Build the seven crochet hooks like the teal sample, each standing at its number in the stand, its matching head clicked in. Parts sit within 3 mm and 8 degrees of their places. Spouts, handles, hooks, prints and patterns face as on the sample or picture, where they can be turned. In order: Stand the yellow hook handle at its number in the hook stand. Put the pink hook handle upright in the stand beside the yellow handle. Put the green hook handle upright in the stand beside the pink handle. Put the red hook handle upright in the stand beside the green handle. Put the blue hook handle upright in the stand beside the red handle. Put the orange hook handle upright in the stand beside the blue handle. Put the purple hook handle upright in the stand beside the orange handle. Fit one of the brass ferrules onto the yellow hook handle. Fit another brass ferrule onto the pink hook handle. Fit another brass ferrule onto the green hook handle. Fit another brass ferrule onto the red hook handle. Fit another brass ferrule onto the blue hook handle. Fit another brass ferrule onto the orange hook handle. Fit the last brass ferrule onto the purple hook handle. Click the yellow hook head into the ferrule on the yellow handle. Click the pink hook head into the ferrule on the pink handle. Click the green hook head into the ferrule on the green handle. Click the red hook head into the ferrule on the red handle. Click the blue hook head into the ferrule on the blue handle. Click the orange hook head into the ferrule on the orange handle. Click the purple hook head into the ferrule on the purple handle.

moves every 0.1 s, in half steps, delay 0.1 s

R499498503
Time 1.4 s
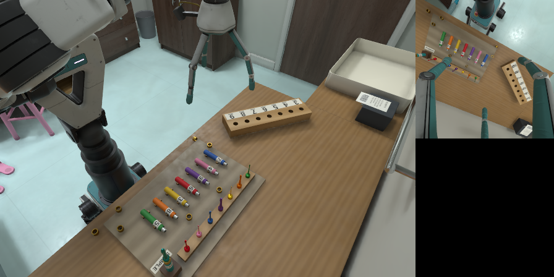C548 R502595390500600500566500575175t500404700i583548700m417548700e435537329

R499500503
hold
Re500496500
Re500490500
R499500503e497486499
Re497484499
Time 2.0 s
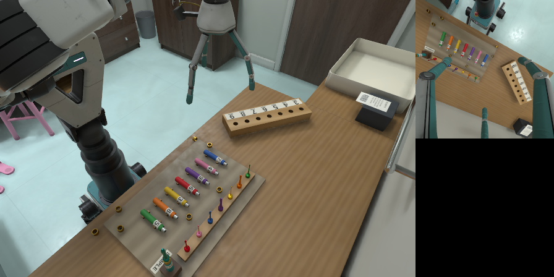C548 R502595390500600500566500575175t500404700i583548700m417548700e435536329

Re497482499
Re497478499
Re497476499
Re497476499
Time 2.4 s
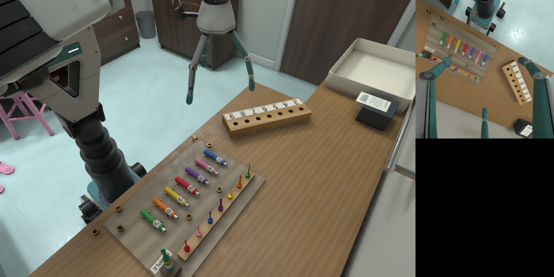C548 R502595390500600500566500575175t500404700i583548700m417548700e434532329

Re499478498
Re499476498
Re499474498
Re500472500
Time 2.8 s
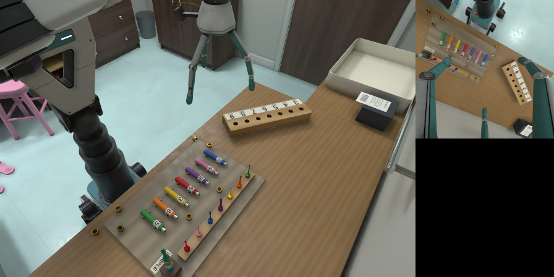C548 R502595390500600500566500575175t500404700i583548700m417548700e434528329

Re500472500
Re500472500
Re502474499
Re502472499
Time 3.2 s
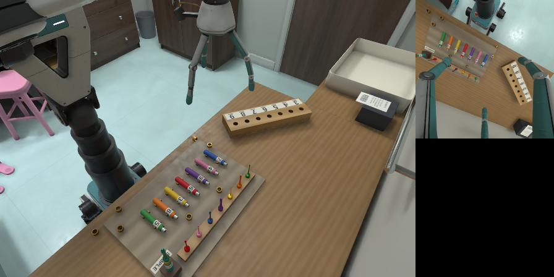C548 R501595390500600500566500575175t500404700i583548700m417548700e433523329

R499498503e502472499
Re502472499
Re502474499
Re502480499
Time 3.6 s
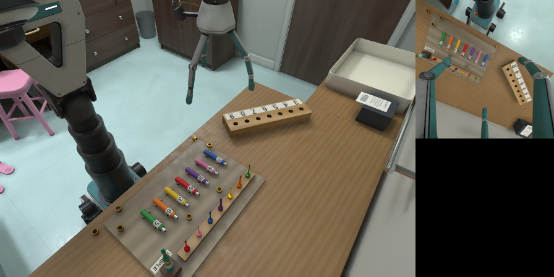C548 R501595390500600500566500575175t500404700i583548700m417548700e433518329

Re502486499
R499496503e502492499
hold
hold
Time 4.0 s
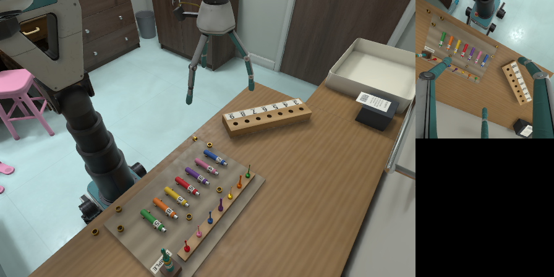C548 R501595390500600500566500575175t500404700i583548700m417548700e434515329

hold
R501498502
hold
R498498501
R497498499 B500501501
R497498497 B500503501
R496498495 B499503501
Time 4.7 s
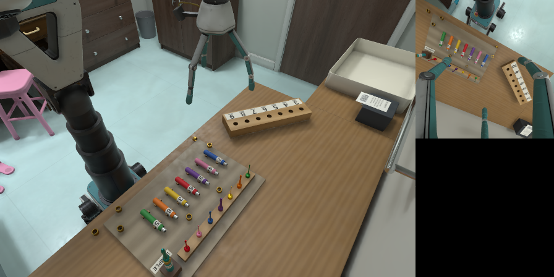C548 R501595390500600500566500575175t500404700i583548700m417548700e434515329

R496498495 B499504501
R493498494 B499504501
R492498490500502500500 B499505502
R491498488 B499505502
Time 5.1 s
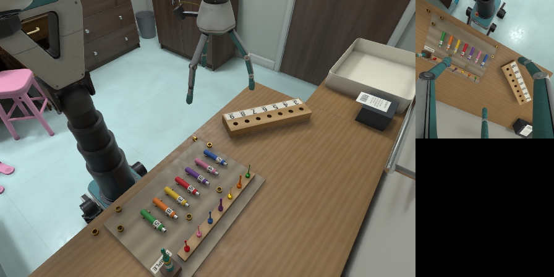C548 R502595390500600500566500575175t500404700i583548700m417548700e434515329

R490498484 B499506502
R490498484 B499507502
R489498483 B499507503
R489498483498502501500 B498508503
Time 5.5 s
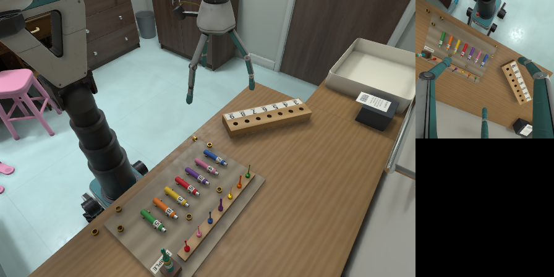C548 R502595390500600500566500575175t500404700i583548700m417548700e434515329

R488498479 B498508503
R485498476 B498509503
R485498476500502500500 B499510504
R483500472e479496472 B498510504
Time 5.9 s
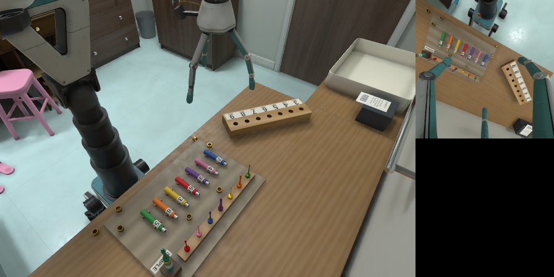C548 R502595391500600500566500575175t500404700i583548700m417548700e435514329

R483500472500502500500 B498511504
R481498471500502500500 B498511504
R482498468 B498512504
R481500466500502500500 B498512505
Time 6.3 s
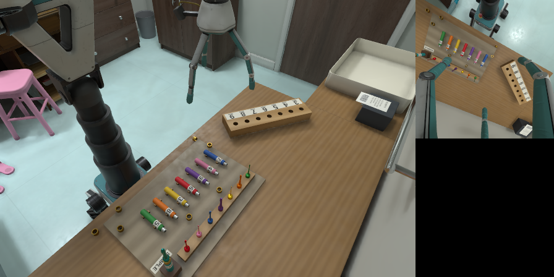C548 R502595391500600500566500575175t500404700i583548700m417548700e435514329

R481498465 B497513505
R479498465498504501500 B497513505
R478498463 B497514505
R477498461 B498514505
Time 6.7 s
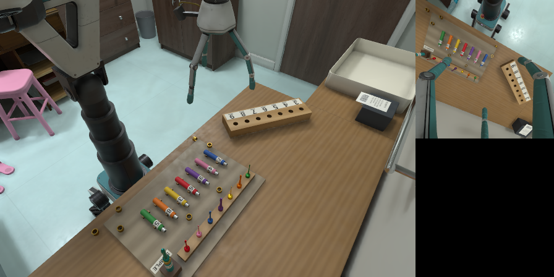C548 R502595391500600500566499575175t500404700i583548700m417548700e434514329

R478498459500502500500e467498467 B498514505
R477498460500502500500e464498466 B497515506
R476498458500504500500e464498466 B497515506
R474498458e464500466 B497516506
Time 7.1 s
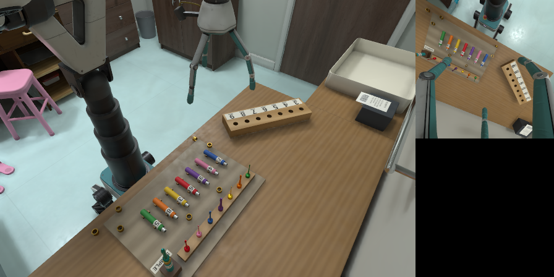C548 R502595391500600500566500575175t500404700i583548700m417548700e434514330

R476498458 B497516506
R475498454500502500500 B497516506
R475498454500504500500 B497516506
R472498453 B497517506
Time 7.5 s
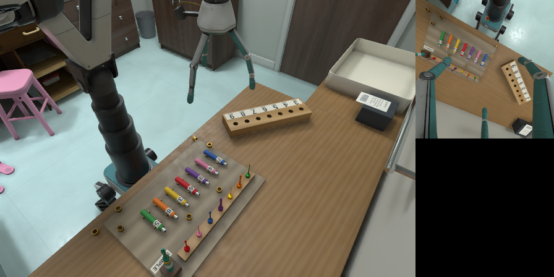C548 R502595391500600500566500575175t500404700i583548700m417548700e433514331

R474498452498504501500 B497517506
R475498454498504501500 B497517506
R474498452 B496517506
R471498451500504500500e454504468 B496518507
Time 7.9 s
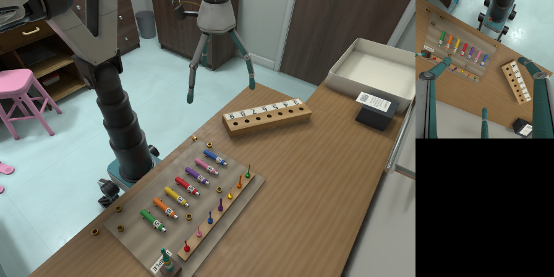C548 R502595391500600500566500575175t500404700i583548700m417548700e432514332

R469498452e452502469 B497518507
R471498451500504500500 B497518507
R473498450 B497517506
R471498451 B496518506
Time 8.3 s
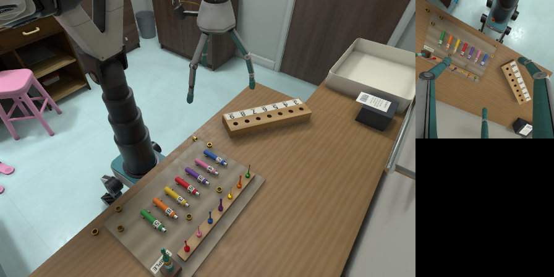C548 R502595391501600500566499575175t500404700i583548700m417548700e430515335

R471498449498504501500 B497518507
R471500449 B497518507
R473498450499504503500 B497518507
R473498450501504502500e450508474 B496518506
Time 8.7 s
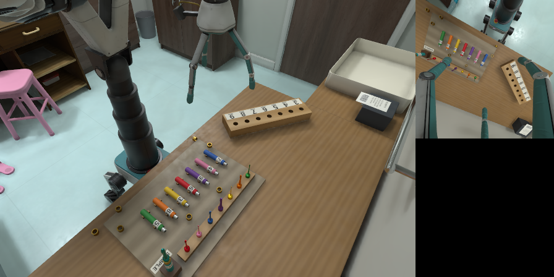C548 R502595391501600500566500575175t500404700i583548700m417548700e428516337

R471498451e451508476 B496518506
R471498451500504500500e446506475 B496517507
R471498451 B497517507
R471498451 B497517507
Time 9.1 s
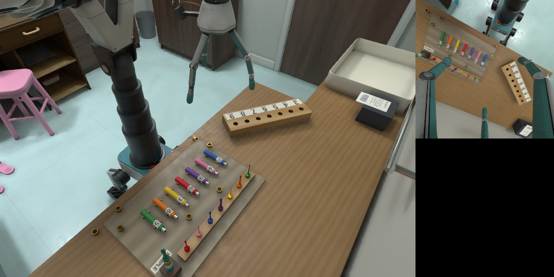C548 R502595391500600500566500575175t500404700i583548700m417548700e426517340

R471498451498504501500 B497517506
R474498452 B497517506
R473496455498504501500 B497517506
R475498454 B497517506
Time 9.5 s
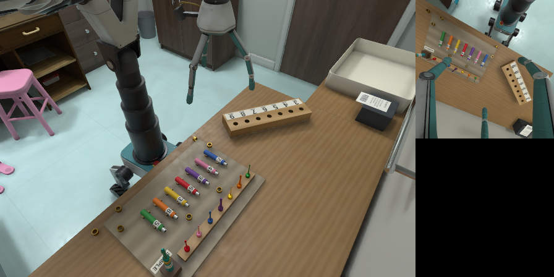C548 R502595391500600500566500575175t500404700i583548700m417548700e423519344

R475498454500504500500 B497517506
R473498455 B497516506
R473498457500504500500e452508486 B497515506
R474498458 B497515506
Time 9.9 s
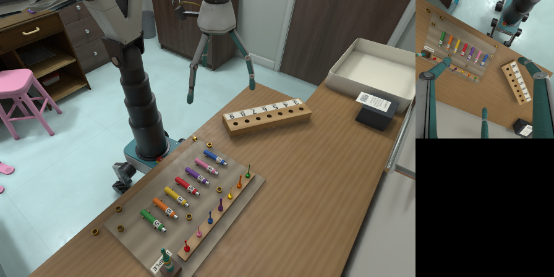C548 R502595391500600500566500575175t500404700i583548700m417548700e421521348

R476496458 B497515506
R477496460500502500500 B497515505
R479498461 B497514505
R477498461498504501500 B497514505
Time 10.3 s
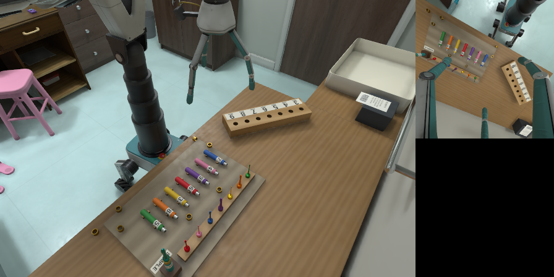C548 R502595391500600500566500575175t500404700i583548700m417548700e419522352

R478498463 B497514505
R478498463498504501500 B498513505
R479498467 B498512505
R481498466 B498512504
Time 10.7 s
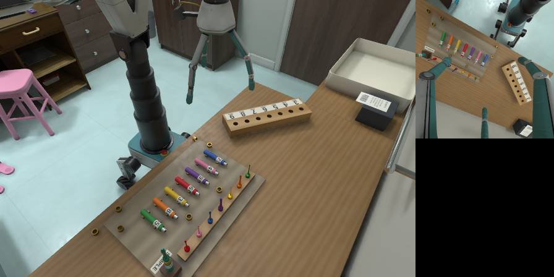C548 R502595391500600500566500575175t500404700i583548700m417548700e417524356

R479498467500502500500 B498512504
R481496471 B498511504
R483498472500502500500e471506496 B498510504
R483498472500502500500 B498510504
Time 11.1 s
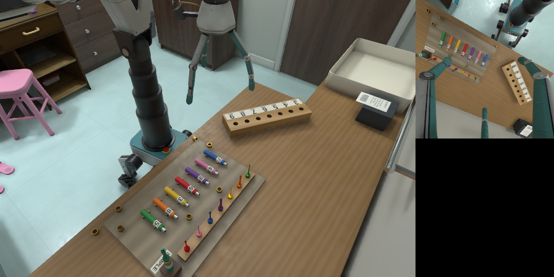C548 R502595390500600500566500575175t500404700i583548700m417548700e416526359

R484498474 B498509504
R485498478 B498509503
R486496480 B498508503
R488496479500502500500 B499508503
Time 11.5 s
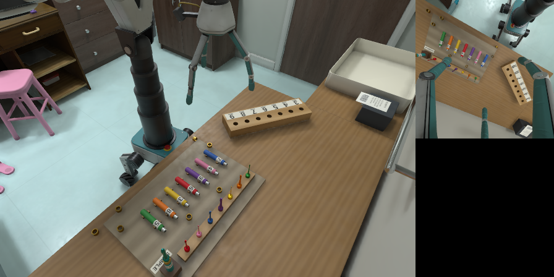C548 R501595390500600500566500575175t500404700i583548700m417548700e414527363

R489496483 B499507503
R489498483 B499506502
R491498486498502501500 B499505502
R491498486 B499505502
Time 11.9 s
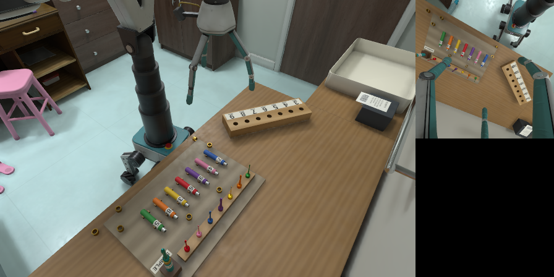C548 R502595390500600501566500575175t500404700i583548700m417548700e414528365

R491498488 B499504501
R493498492 B499504501
R493496494 B499503501
R494498496 B500503501
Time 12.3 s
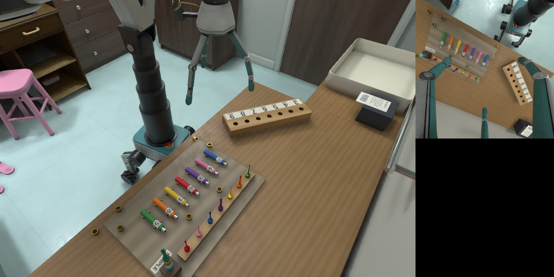C548 R501595390500600500566500575175t500404700i583548700m417548700e413528366

hold
R497498499
hold
hold
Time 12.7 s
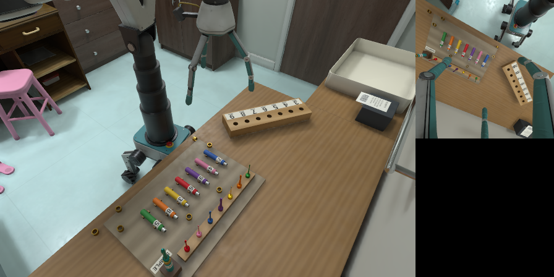C548 R501595390500600500566500575175t500404700i583548700m417548700e413529367

hold
hold
R495506498500494500500t500503500i497499500m503499500
R493518492500488500500t500509500i492496500m508496500
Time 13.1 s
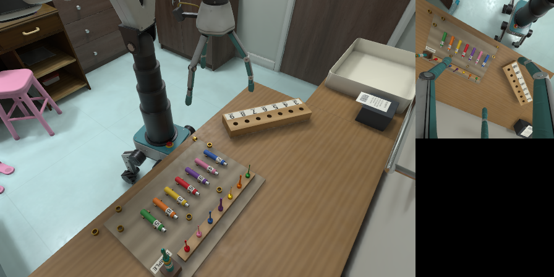C548 R501595389499600500566500575175t500404700i583548700m417548700e413529367

R487530483500480500500t500512500i490494500m510494500
R485538478500474500500t500511500i491494500m509494500
R483546470500466500500t500511500i491494500m509494500
R479554467500462500500t500511500i491495500m509495500
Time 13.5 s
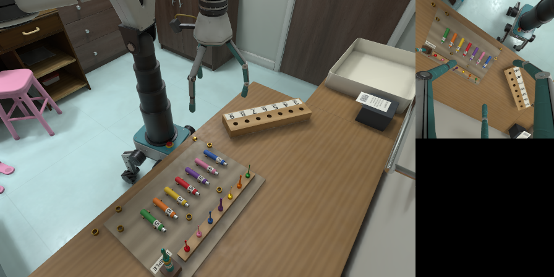C548 R499600386499600500557500582150t500419700i571541700m429541700e411531366

R477564461499456498500t500511500i491495500m509495500
R476570458499452498500t500511500i490495500m510495500
R473574457499450498500t500511500i490495500m510495500
R473574455498450501500t500511500i490494500m510494500
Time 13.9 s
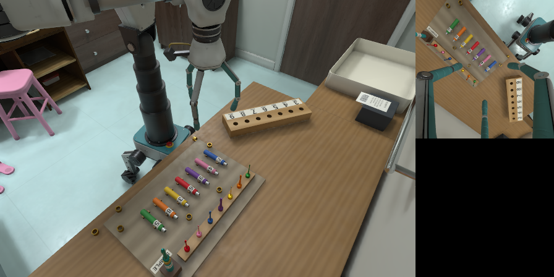C548 R496611379500600500534500594121t500434700i558534700m442534700e406537366

R473576455498450501500t500511500i490494500m510494500e470524500
R475576454498448501500t500511500i490494500m510494500
R475576454499448498500t500511500i490494500m510494500
R475574454499448498500t500512500i490494500m510494500
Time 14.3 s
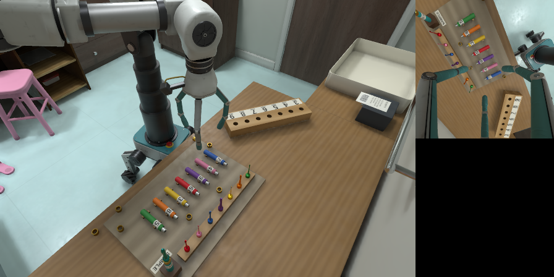C548 R492623372499600500510500600095t500447700i547527700m453527700e402541365

R473576455500448500500t500512500i490494500m510494500
R472574453500448500500t500512500i490494500m510494500
R472576453500448500500t500512500i489494500m511494500
R472576453499448498500t500513500i489494500m511494500
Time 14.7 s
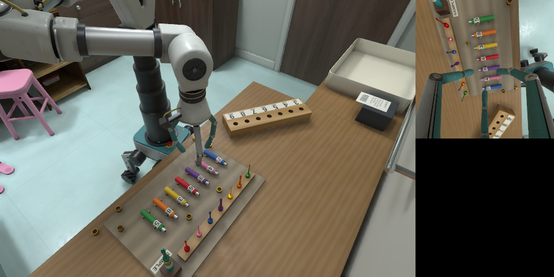C548 R488637363499600501476499597060t500465700i532519700m468519700e398545365

R473574455497448499500t500511500i489494500m511494500
R473574455497450499500t500506500i495497500m505497500
R475572456497450499500t500503500i495497500m505497500e500512500
R476570458500452500500t500506498i494496498m506496498
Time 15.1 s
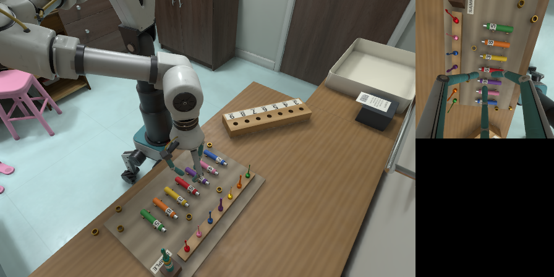C548 R484650354500600500449500586035t500477700i521513700m479513700e397549366

R479562461499456498500t500501500i498499500m502499500
R479554467499462498500
R484544474499470498500
R486534480500476500500t500499500
